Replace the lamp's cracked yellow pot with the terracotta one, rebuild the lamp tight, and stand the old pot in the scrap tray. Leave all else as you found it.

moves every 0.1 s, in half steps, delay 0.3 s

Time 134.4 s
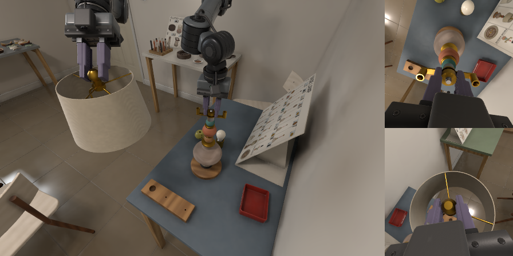C543 R448544334504569428400499494026e423530458 L517593367500600501589500454026e524522447

L500500500500616500500
L500500500500616500500
L499500499501616501500
L499500499501616501500
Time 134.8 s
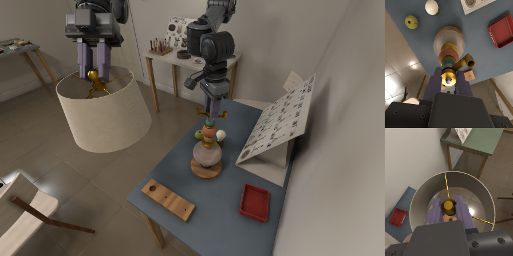C543 R448544334504569428400499494026e423530458 L517593367500600500519500402026e529530451

L500500500500616500500
L500500500500616500500
L500500500501616501500
L499500499501616501500
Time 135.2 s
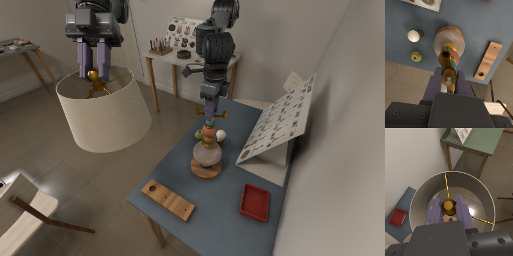C543 R448544334504569428400499494026e423530458 L517593367500600500435500424026e534535454

L499500499500616500500
L499500499500616500500
L500500500500616500500
L500500500500616500500
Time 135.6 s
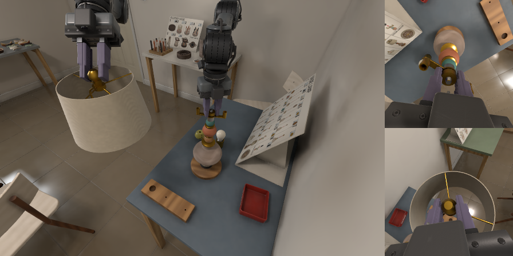C543 R448544334504569428400499494026e423530458 L517593367500600500401500514026e536536455

L500500500500616500500
L499500499500616500500
L499500499500616500500
L499500499500616500500
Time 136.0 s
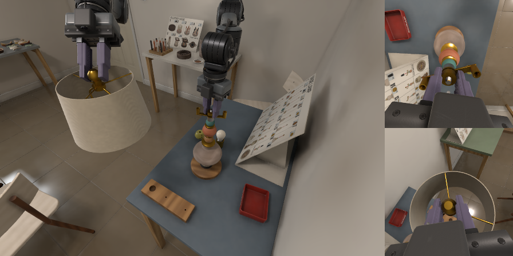C543 R448544334504569428400499494026e423530458 L517593367500600500439500580026e539535453

L500500500500616500500
L500500500500616500500
L499500499500616500500
L499500499500616500500
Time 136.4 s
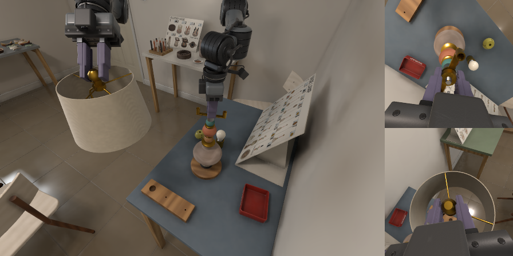C543 R448544334504569428400499494026e423530458 L517593367500600500524500597026e541530448

L499500499500616500500
L500500500500616500500
L500500500500616500500
L500500500500606500500
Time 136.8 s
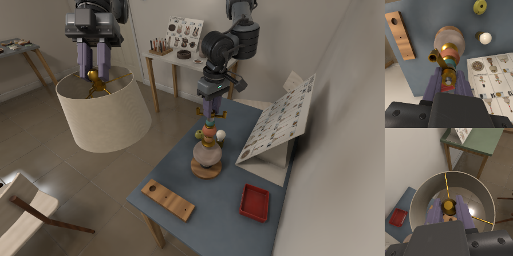C543 R448544334504569428400499494026e423530458 L517593367500600500591500542026e545521442

L500500500500588500500
L500500500501558499500
L500500500500524500500
L500500500500506500500
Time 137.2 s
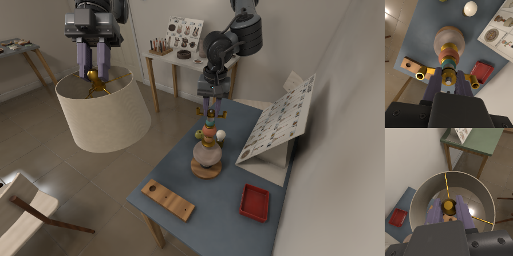C543 R448544334503569428400499494026e423530458 L517593367500600500594500465026e546515437

hold
hold
L500500500500500500511
hold
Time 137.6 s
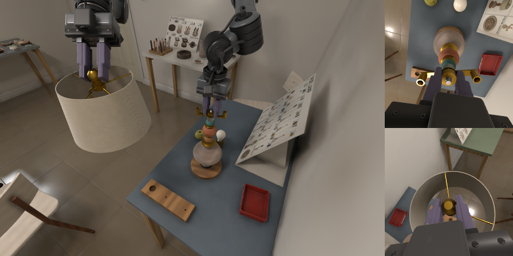C543 R448544334504569428400499494026e423530458 L517593367500600500589500454026e546514437

hold
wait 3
L499498499500484500500
L499498499500454500500
L500500500500424500500e498520513
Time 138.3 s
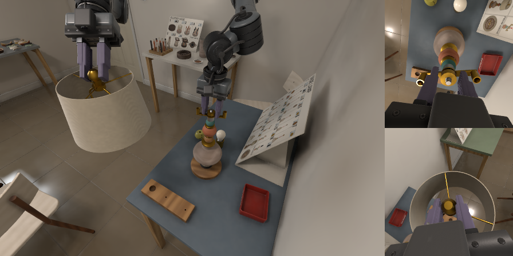C543 R448544334504569428400499494026e423530458 L517593367500600500589500454037e546514437

L500500500500400500500
L500502500500388500500
L500500500500384500500e491536522
L500500500500384500500
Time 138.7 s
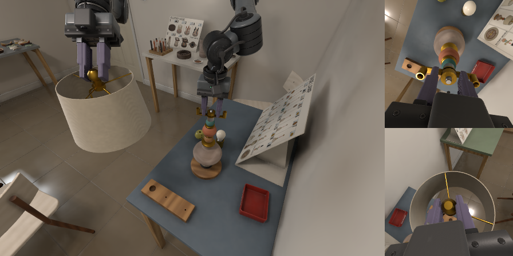C543 R448543334504569428400499494026e423529458 L517593367500600500600500496037e546517439

L500502500501384499500
L500500497500384497500
L500500500499384499500
L499500501500384500500
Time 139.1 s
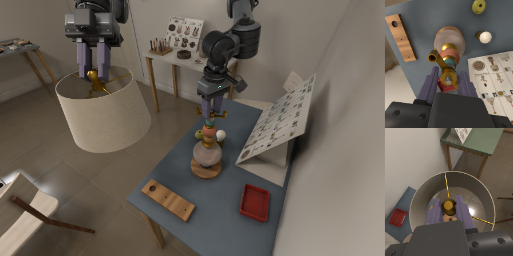C543 R448544334504569428400499494026e423530458 L517593367500600501566500575037e543525444

L500500500500384500500
L500500497499386499500
L500500500499386499500
L500500500500384500500
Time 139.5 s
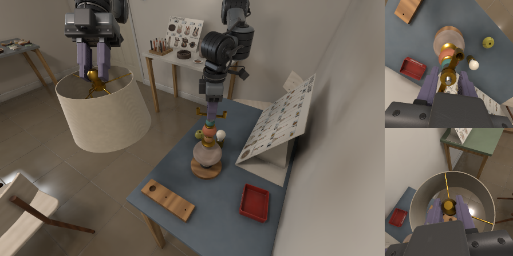C543 R448544334504569428400499494026e423530458 L517593367500600501483499598037e540532450

L499500499500384500500
L499500499500384497500
L500500500500384497500
L500500500500384500500
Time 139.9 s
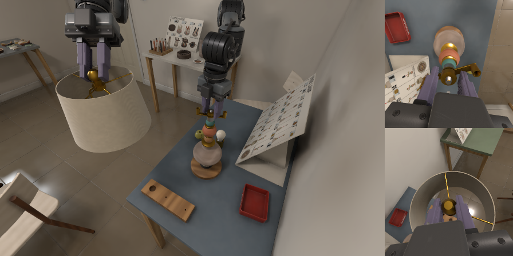C543 R448544334504569428400499494026e423529458 L517593367499600501413499549037e538535454

L501500499500384500500
L501500499499384499500
L499498499499384499500
L500500500500384500500
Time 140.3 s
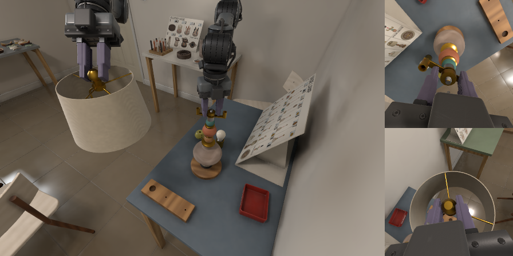C543 R448544334504569428400499494026e423530458 L517593367500600501407500462037e535535455

L500500500500384500500
L500498500501384499500
L499500499501384499500
L500500497499386499500
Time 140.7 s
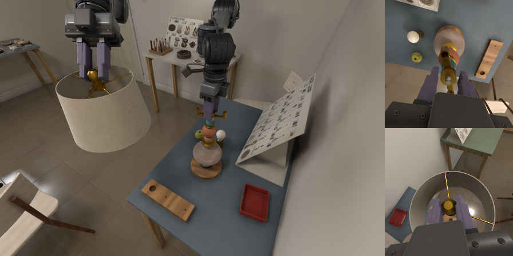C543 R448544334503569428400499494026e423530458 L517593367499600500472500404037e532533453

L500500500499386499500
L501500501501384499500
L501498499501384499500
L499498499499394499500
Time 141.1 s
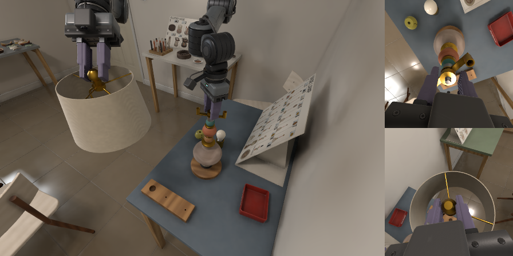C543 R448544334503569428400499494026e423530458 L517593367500600500557500418037e526526449

L500500500500414500500
L499500501501444499500
L501498499501474499500
L500500500500494500500
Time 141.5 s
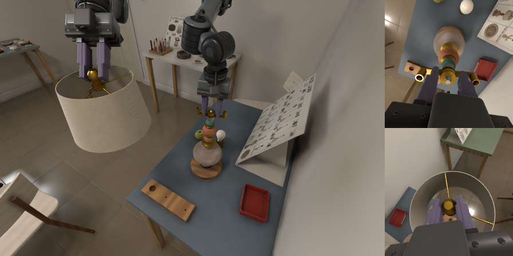C543 R448544334503569428400499494026e423530458 L517593367499600500600501493037e522518445

hold
hold
L499500499500502500475
hold
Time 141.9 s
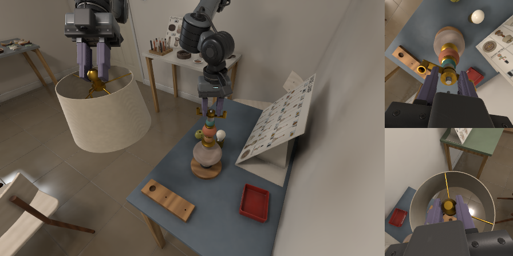C543 R448544334504569428400499494026e423530458 L517593367500600501600500505037e521517444

hold
hold
hold
hold
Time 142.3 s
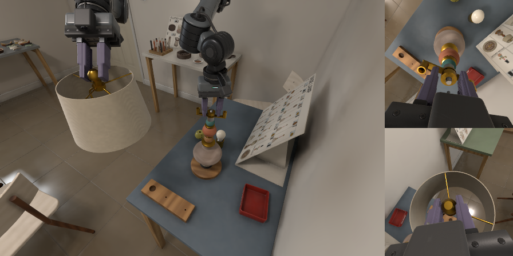C543 R448544334504569428400499494026e423530458 L517593367500600501600500504037e521517444

L500500500500508500500
L500500500500536500500e506516509
L500500500500566500500
L501500499500592500500
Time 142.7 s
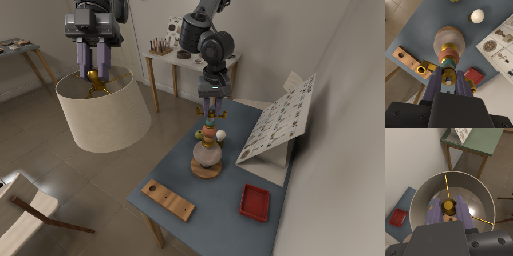C543 R448544334504569428400499494026e423530458 L517593367500600501600500504026e521517444

L501500499500610500500
L500500500500616500500e524540522
L500500500500616500500
L500500500501616501500
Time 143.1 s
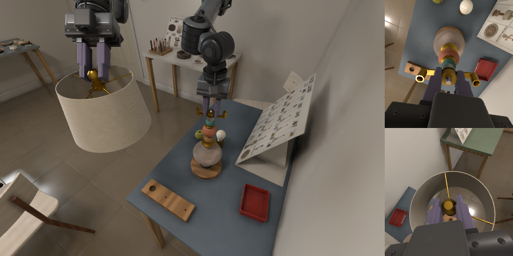C543 R448544334504569428400499494026e423529458 L517593367500600501586500449026e524523447

L500500500501616501500
L500500500500616500500
L500500500500616500500
L500500500501616501500
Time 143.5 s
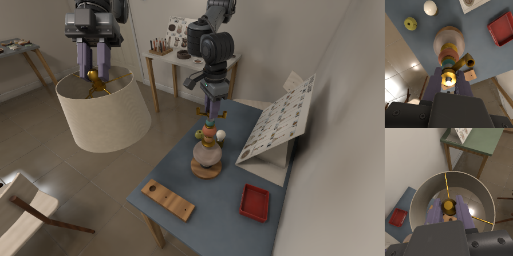C543 R448544334504569428400499494026e423529458 L517593367500600500515500401026e530530452

L500500500501618501500
L500500500500618500500
L501500499500616500500
L499500499500614500500
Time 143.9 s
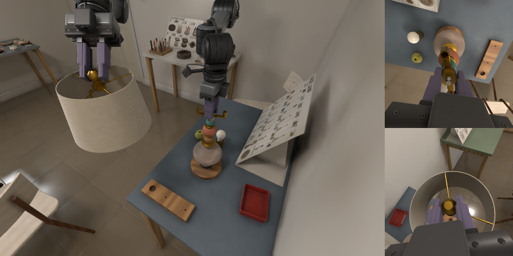C543 R448544334504569428400499494026e423530458 L517593367500600500432500426026e534535455

L499500499500616500500
L499500499500616500500
L499500499500616500500
L499500499501616501500
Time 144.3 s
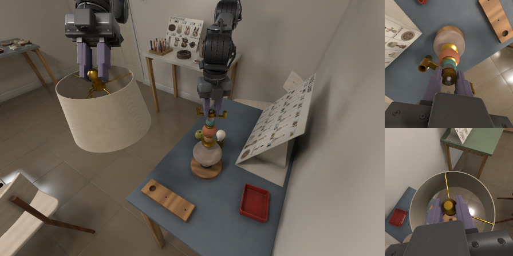C543 R448544334504569428400499494026e423530458 L517593367500600500400500507026e537536455

L499500499501616501500
L499500499500616500500
L499500499500616500500
L499500499500616500500
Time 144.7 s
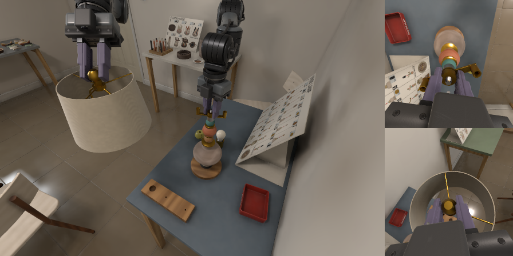C543 R448544334504569428400499494026e423530458 L517593367500600500452500588026e539534452

L499500499500616500500
L499500499500616500500
L499500499501616501500
L499500499500616500500
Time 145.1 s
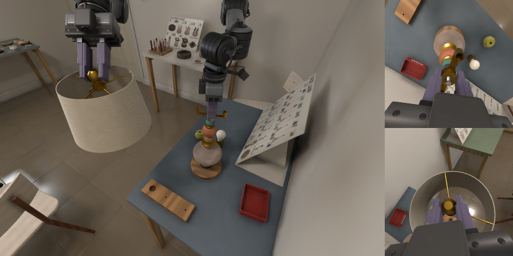C543 R448544334504569428400499494026e423530458 L517593367500600500528500596026e542528447

L499500499500616500500
L500500500500616500500
L500500500500610500500
L500500500500592500500
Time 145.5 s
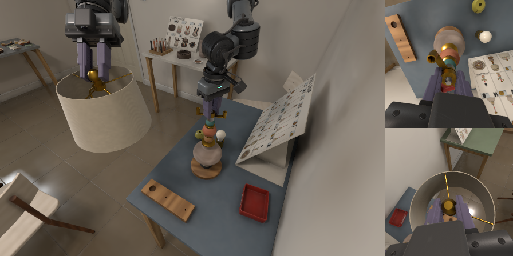C543 R448544334504569428400499494026e423530458 L517593367500600500593500538026e545519440

L500500500500568500500e499488493
L500500500500536500500
hold
hold
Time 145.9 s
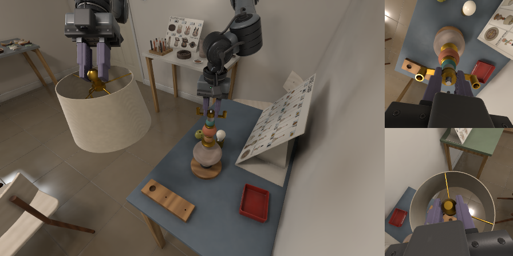C543 R448544334503569428400499494026e423530458 L517594367500600500593500463026e546514437

L500500500500500500511
hold
hold
hold
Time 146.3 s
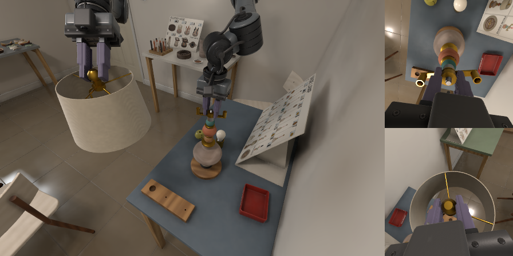C543 R448544334504569428400499494026e423530458 L517594367500600500589500454027e546514437

L499498499500498500500
L499498499500478500500
L500500500500448500500
L500502500500420500500
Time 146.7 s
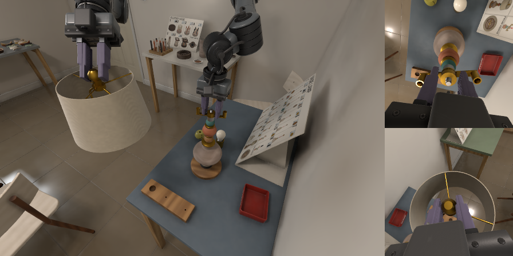C543 R448544334504569428400499494026e423530458 L517594367500600500589500455037e546514437

L500500500500398500500e497528517
L500500500500386500500
L500500500500382500500
L500500500500384500500
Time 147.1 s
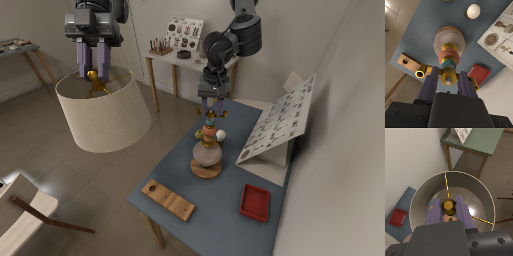C543 R448544334504569428400499494026e423529458 L517593367500600500599500510037e545517439

L500500500500384500500e485540528
L500500500501384499500
L500500500500384497500
L499500499499384499500
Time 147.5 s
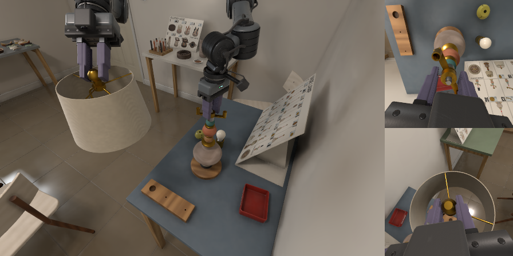C543 R448544334504569428400499494026e423530458 L517593367499600500554500584037e543525445

L500502500500384500500
L500500500500384500500
L499500499499384499500
L499500499499386499500
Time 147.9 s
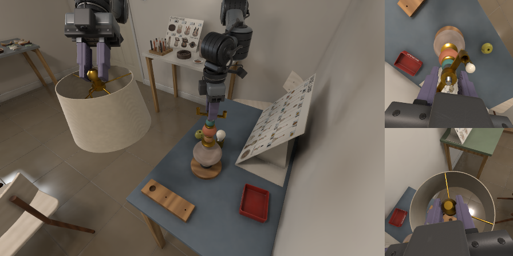C543 R448544334504569428400499494026e423530458 L517594367500600501468499595037e540532451

L500500500501386499500
L501498499500384500500
L501500499499384499500
L500502500499384499500
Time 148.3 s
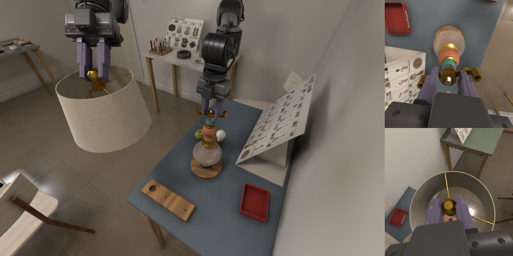C543 R448544334504569428400499494026e423530458 L517593367500600501406499535037e537535454

L499500499500384500500
L500500500500384500500
L500498500501384499500
L500500500501384499500
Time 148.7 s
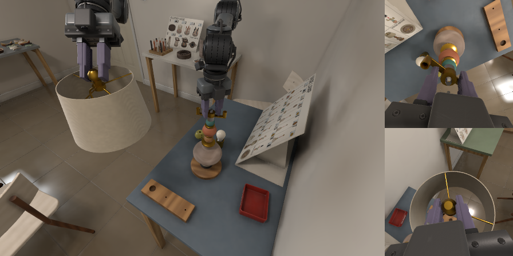C543 R448544334504569428400499494026e423530458 L517594367500600500414500448037e535535455

L500498497499384499500
L500500500499384499500
L500500500500384500500
L501500499500384500500
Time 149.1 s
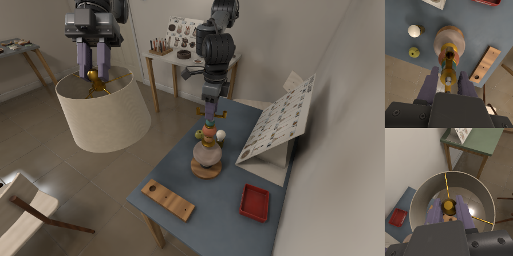C543 R448544334503569428400499494026e423530458 L517593367500600500487500401037e531532453

L499498499501386499500
L500500500501384499500
L500498500499384499500
L500500500500398497500
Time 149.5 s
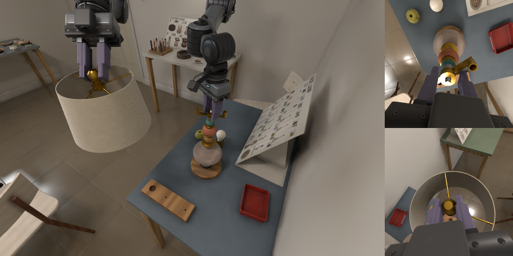C543 R448544334503569428400499494026e423530458 L517594367499600501569501427037e526525448

L500500500501418499500
L499498499500450500500
L500500500500480500500
hold
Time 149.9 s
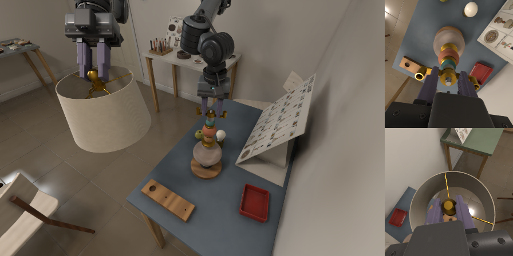C543 R448544334504569428400499494026e423530458 L517594367500600501600500496037e522518444

hold
L501498499500502500475
hold
hold
hold
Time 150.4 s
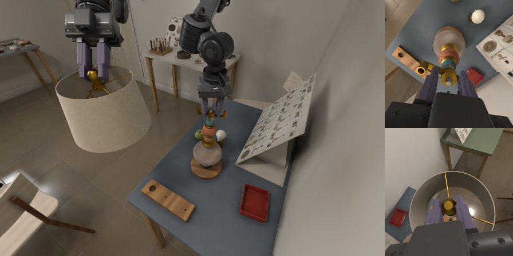C543 R448544334504569428400499494026e423530458 L517594367500600501600500505037e521517444

L500500500
L500500500500520500500
L500500500500548500500e507520510
L500500500500576500500
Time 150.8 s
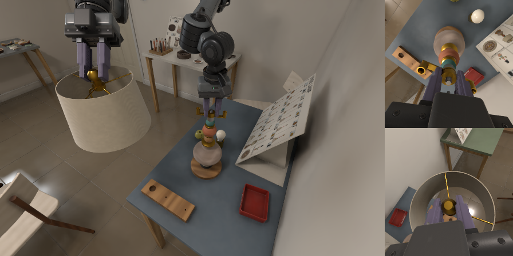C543 R448544334504569428400499494026e423530458 L517593367500600501600500504027e521517444

L501500499500598500500
L501500499500608500500
L500500500500610500500
L500500500500610500500e528538523
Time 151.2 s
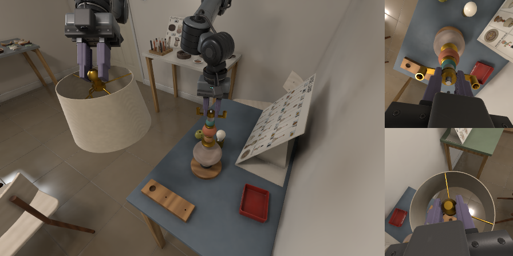C543 R448544334504569428400499494026e423530458 L517593367500600501592500462027e523522446

L500500500500612500500
L500500500501612501500
L500500500501610501500
L500500500500610500500
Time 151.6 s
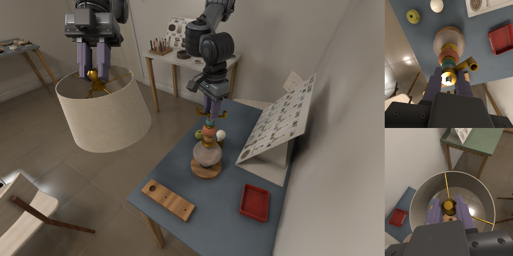C543 R448544334504569428400499494026e423529458 L517593367500600500533500406027e529529451

L500500500500612500500
L500500500501610501500
L500500500501610501500
L500500500500610500500
